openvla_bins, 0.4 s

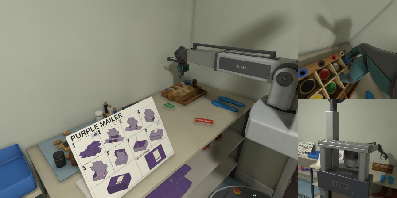R 246 -181 1476, 4 89 45, 35 -44 83, 53, tips 15 13 122, 24 81 123, 6 82 122, -8 31 78, -18 32 70. Base. Camera 675, -2 -89 -46

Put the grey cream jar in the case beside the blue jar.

80 151 84 127 77 103 147 128 128 128 128 128 128 128 128 128 128 128 128 128 128 128 128 128 128
